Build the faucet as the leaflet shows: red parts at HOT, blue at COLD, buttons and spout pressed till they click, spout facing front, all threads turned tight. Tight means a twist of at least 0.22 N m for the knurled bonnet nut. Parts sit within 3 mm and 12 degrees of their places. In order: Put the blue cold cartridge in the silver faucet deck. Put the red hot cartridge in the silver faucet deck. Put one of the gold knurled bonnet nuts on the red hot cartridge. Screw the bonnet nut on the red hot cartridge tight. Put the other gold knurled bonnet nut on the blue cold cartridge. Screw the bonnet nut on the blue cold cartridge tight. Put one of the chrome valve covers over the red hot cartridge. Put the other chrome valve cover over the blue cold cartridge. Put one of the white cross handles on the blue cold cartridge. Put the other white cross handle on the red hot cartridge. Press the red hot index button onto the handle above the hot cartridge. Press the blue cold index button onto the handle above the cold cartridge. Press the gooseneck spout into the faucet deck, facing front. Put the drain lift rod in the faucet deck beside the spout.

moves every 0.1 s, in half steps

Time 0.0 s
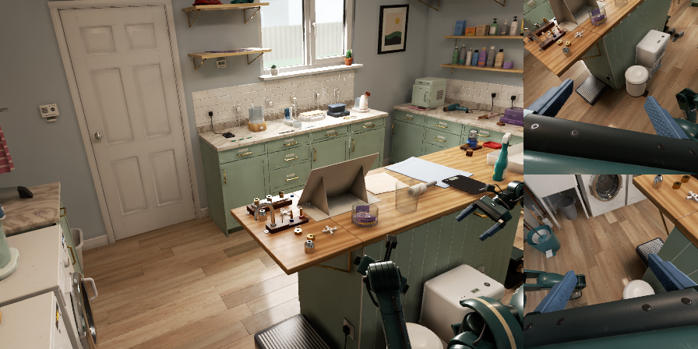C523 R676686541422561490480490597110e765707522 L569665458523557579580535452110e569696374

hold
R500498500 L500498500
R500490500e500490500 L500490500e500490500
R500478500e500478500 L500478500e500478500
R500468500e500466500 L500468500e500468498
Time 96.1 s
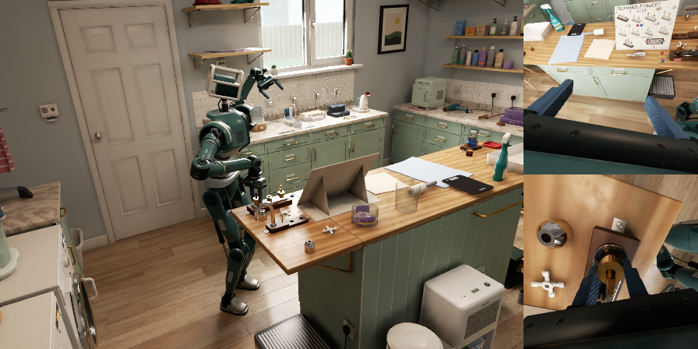C523 R480719689501600500418501557036e419653645 L517611865558557442419535454110e444643906

R498502498500500502510
R498502498500500502507
hold
hold
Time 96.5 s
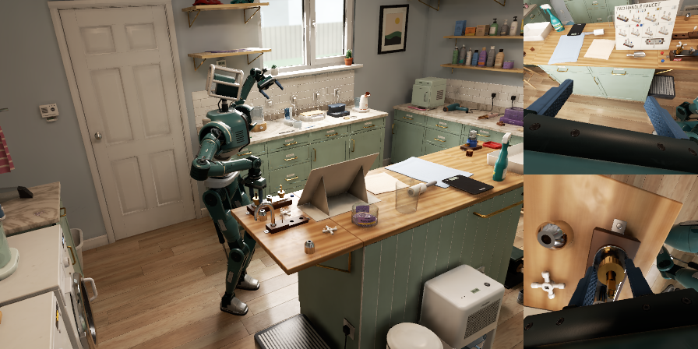C523 R479719688500600500418500557043e419653645 L517611865558557442419535454110e444643906

R500500500500476500500
R500500498500432500500
R500500498500402500500
R500500500500392500500
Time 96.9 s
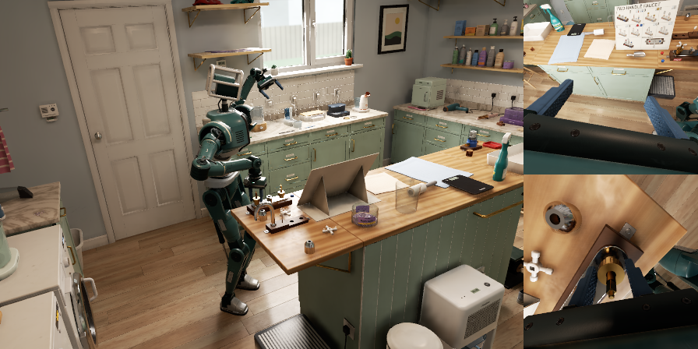C523 R479719688500600500404500528043e419654645 L517611865558557442419535454110e444643906

R500500500500390498500
R500500500502388498500
R500500500502388500500
R500500500500390500500
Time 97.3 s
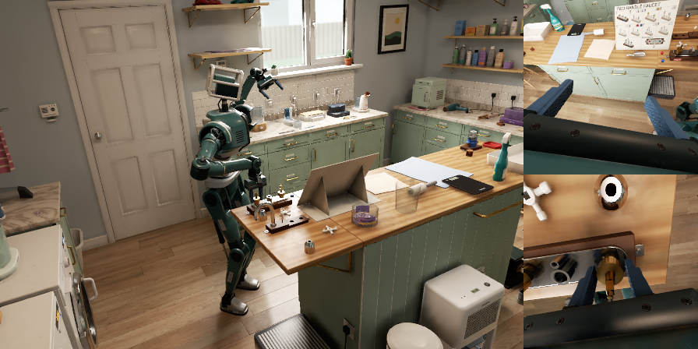C523 R479719688500600500414500449043e419653645 L517611865558557442419535454110e444643906

R500500500500390498500
R500500500502390498500
R500500500502390500500e504492498
R500500500500390500500
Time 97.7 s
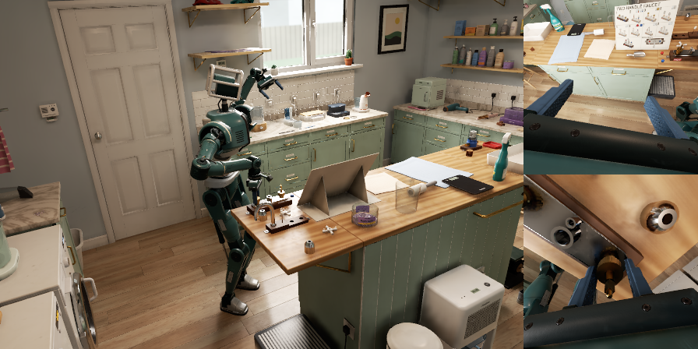C523 R479719688500600500489500401043e419653645 L517611865558557442419535454110e444643906

R502498500500390498500
R500500500502390498500
R500500500502390498500
R500500500500390500500
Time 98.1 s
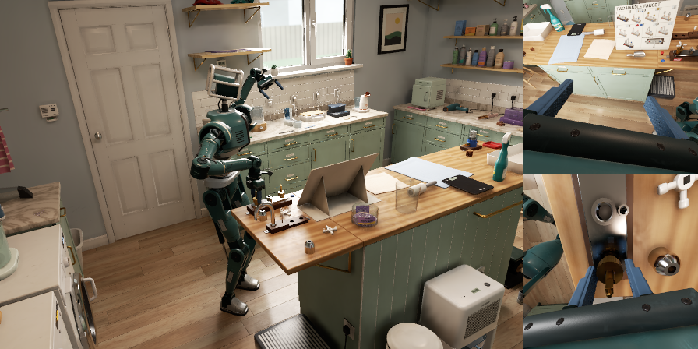C523 R480719688500600500565500424043e419652645 L517611865558557442419535454110e444643906

R500500500500388500500
R500500500502388500500
R500500500502390498500
R500500500500390498500
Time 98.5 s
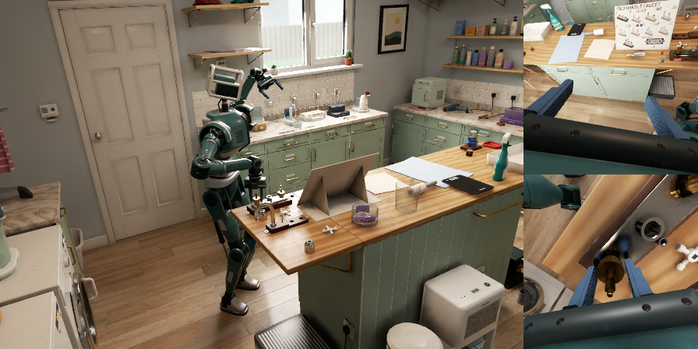C523 R480719688500600500600500496043e419652645 L517611865558557442419535454110e444643906

R500500500500390500500
R500500500500390500500
R500500500502390500500
R500500500502390500500
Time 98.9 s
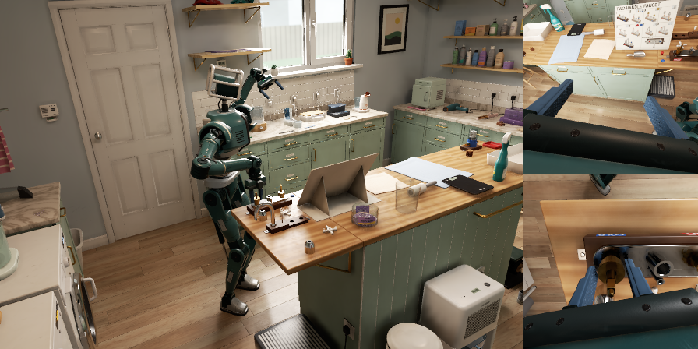C523 R480719688500600500578500563043e419652645 L517611865558557442419535454110e444643906

R500500500502390498500
R500500500500388498500e502490498
R500500500500390498500
R500500500500390500500
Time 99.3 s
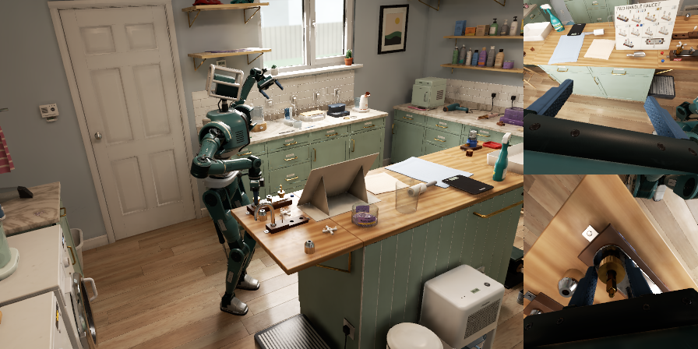C523 R480719688501600500497500600043e420651645 L517611865558557442419535454110e444643906

R498500500500414500500
R500500500500458500500
hold
hold
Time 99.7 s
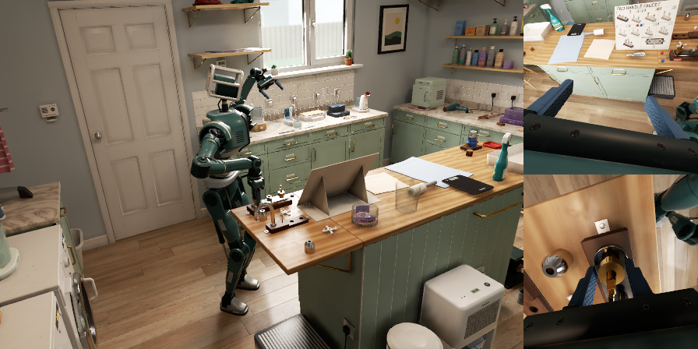C523 R480719688500600500459500591043e420651645 L517611865558557442419535454110e444643906

R500500500500500500460
R500500500500500500460
R500500500500500500460
R500500498500500500490
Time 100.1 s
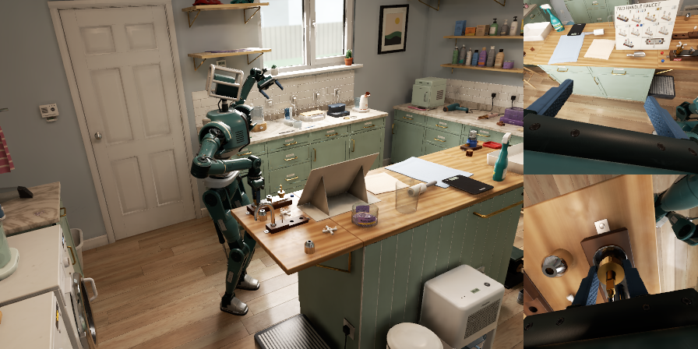C523 R479719689500600500459500591036e420651645 L517611865558557442419535454110e444643906

R500500498500500500490
R500500498500500500490
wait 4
R500500498500546500500
R500500498500592500500
R500500498498610502500
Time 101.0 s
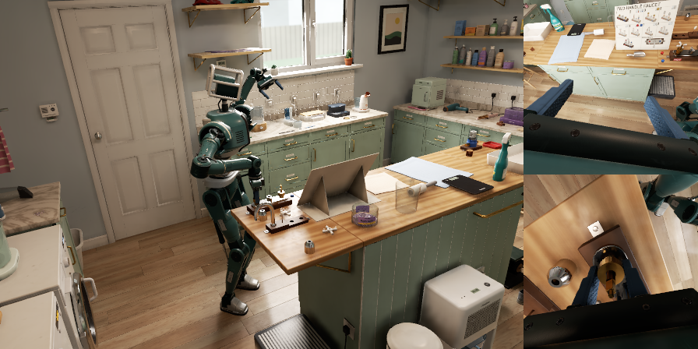C523 R479719689500600500490500599036e420651645 L517611865558557442419535454110e444643906

R500500498498612502500
R500500498498612502500
R500500498498612500500
R500500498498612502500
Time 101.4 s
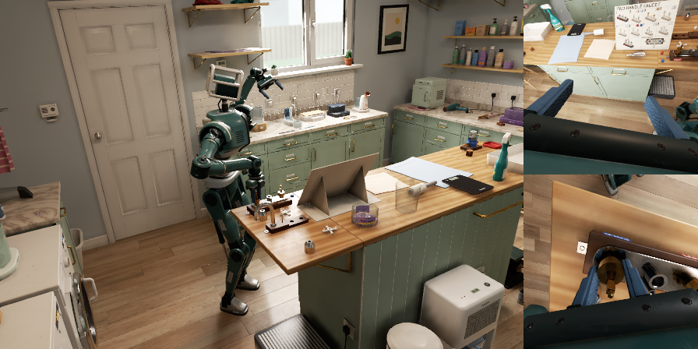C523 R479719689500600500558500582036e419652645 L517611865558557442419535454110e444643906

R500500498498610502500
R500500496498610502500
R500500496498612502500
R500500496498612502500
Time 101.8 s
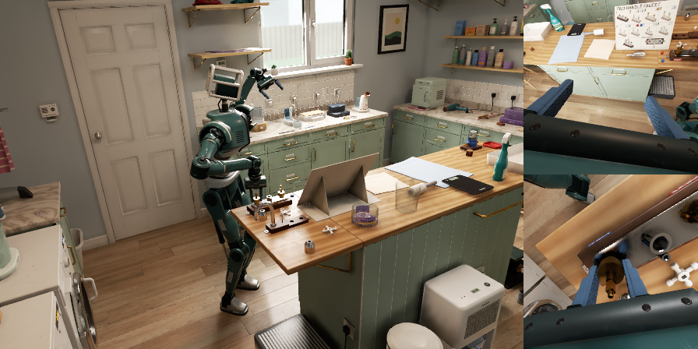C523 R480719689501600501600499503036e419652645 L517611865558557442419535454110e444643906

R500500496498612502500e504498500
R498500496498612504500
R498500498498612504500
R498500498500610504500
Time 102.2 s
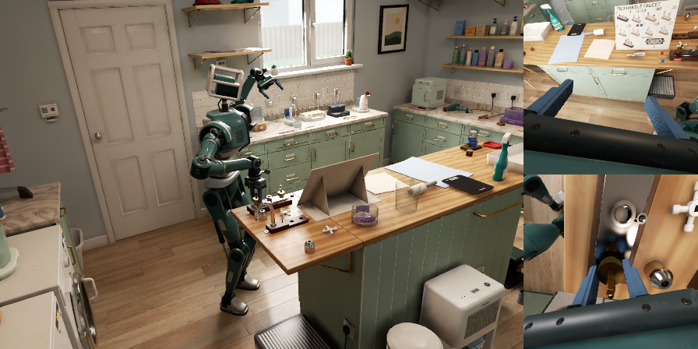C523 R480719689501600500570499429036e419652645 L517611865558557442419535454110e444643906

R498500498500610502500
R498500498500612502500
R498500498500612502500
R498500498500610502500
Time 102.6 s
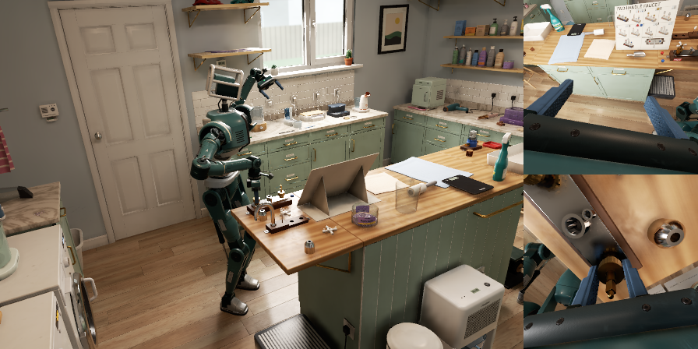C523 R480719689501600500496500400036e419653645 L517611865558557442419535454110e444643906

R498500498500610502500
R498500498500612502500
R498500498500612502500e502498500
R498500498500612502500
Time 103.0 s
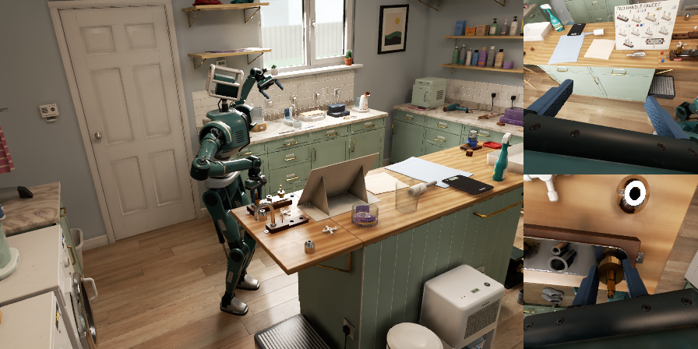C523 R480719689501600500424501435036e419653645 L517611865558557442419535454110e444643906

R498500498500610502500
R498500500500610502500
R498500500500612502500
R500500500500612504500
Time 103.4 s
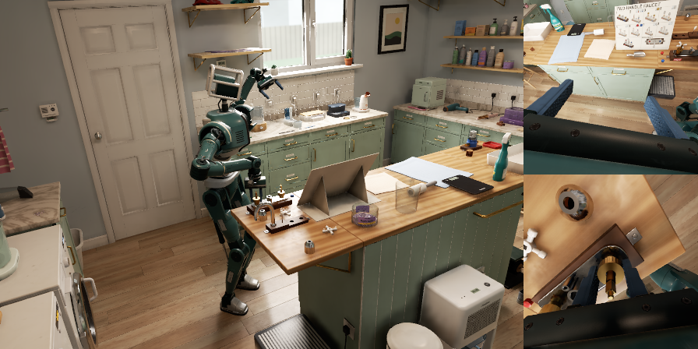C523 R480719689501600500400501501036e418654645 L517611865558557442419535454110e444643906

R500500500500602504500
R500500500500564502500
R500500498500524502500
hold
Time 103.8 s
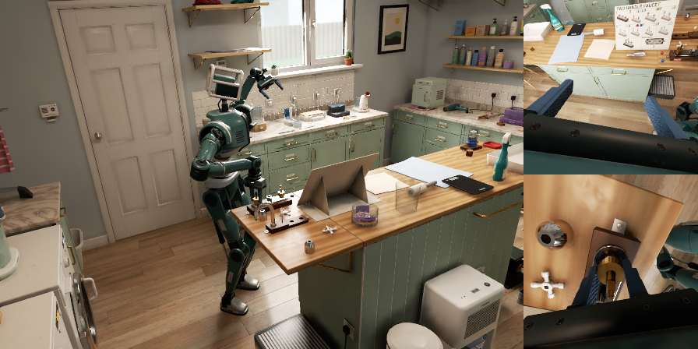C523 R480719689501600500418501557036e419654645 L517611865558557442419535454110e444643906

hold
R500500500500500502510
R500500500500500502507
hold
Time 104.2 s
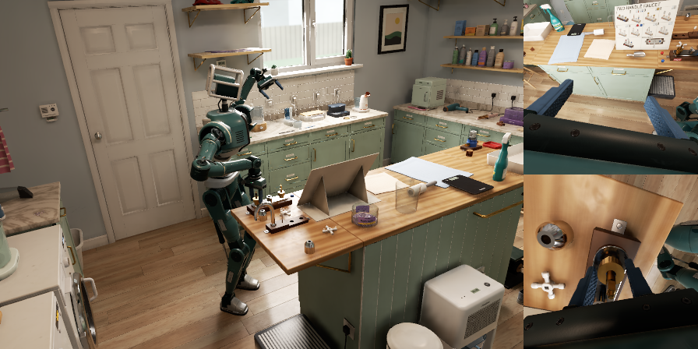C523 R480719688500600500418500558043e419654645 L517611865558557442419535454110e444643906

R500500500
R500500500500474500500
R500500500502432500500
R500500500502402500500e504490498
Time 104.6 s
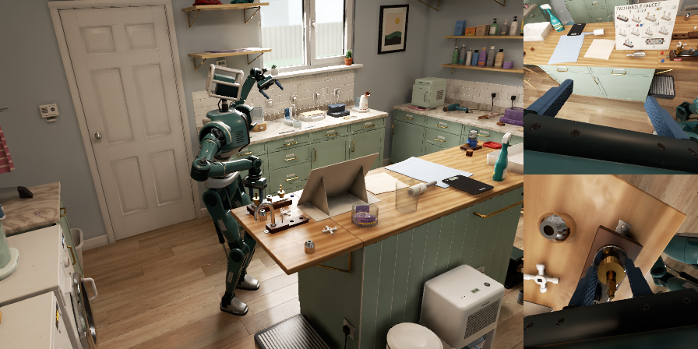C523 R480719689500600500407500537043e419654645 L517611865558557442419535454110e444643906

R500500500500390498500
R500500500500390498500
R498500500500390500500
R500500500502390500500
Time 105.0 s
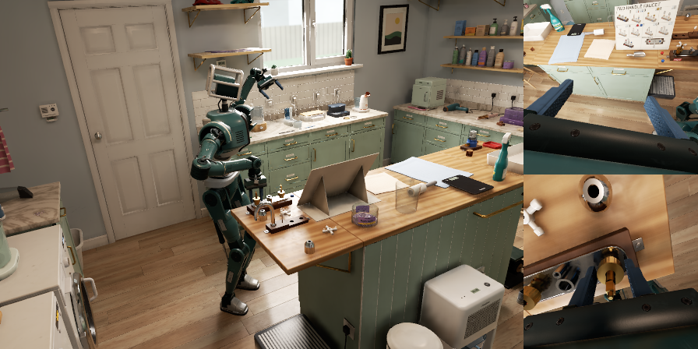C523 R479719688500600500409500458043e419653645 L517611865558557442419535454110e444643906

R500500500502388500500
R500500500500390498500
R500500500500390498500
R500500500502390500500
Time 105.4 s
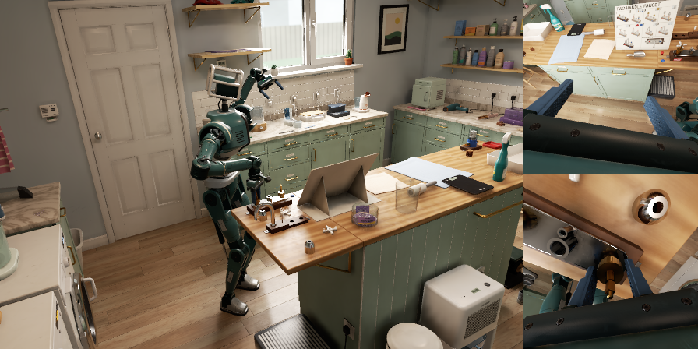C523 R479719689500600500469500405043e419653645 L517611865558557442419535454110e444643906

R500500500502390500500
R500500500500390498500
R500500500500390498500
R500500500502390500500
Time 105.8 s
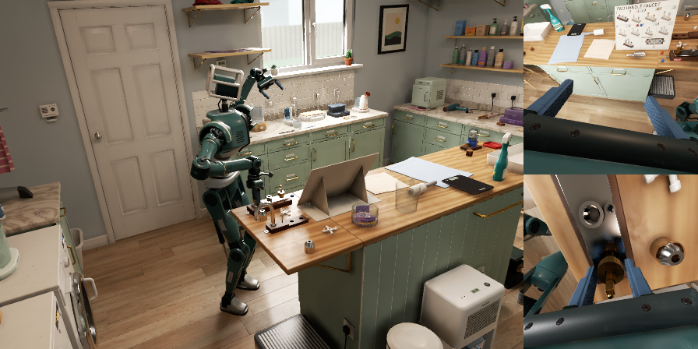C523 R479719689500600500548500412043e419653645 L517611865558557442419535454110e444643906

R500500500502390500500
R500500500500388498500
R500500500500388498500
R500500500502390500500e502492498
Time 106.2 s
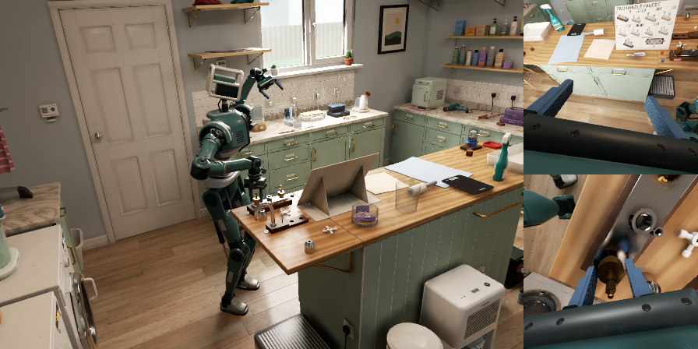C523 R479719689500600500597500476043e419653645 L517611865558557442419535454110e444643906

R500500500502390500500
R500500498500390498500
R500500500500390498500
R500500500500390500500
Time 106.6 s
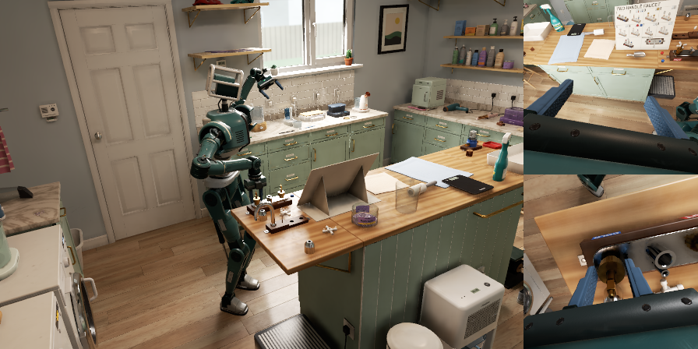C523 R479719688500600500584500554043e419652645 L517611865558557442419535454110e444643906

R500500500500390500500
R500500500502390500500
R500500500502390500500
R500500500500390500500
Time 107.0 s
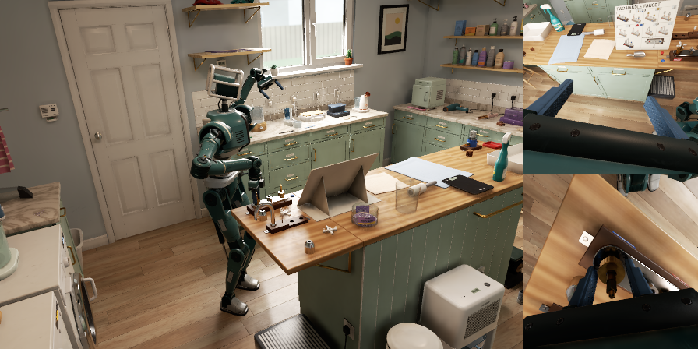C523 R479719688500600500527500596043e420652645 L517611865558557442419535454110e444643906

R500500500500390498500
R500500500500414498500
R500500500500458500500
R500500500
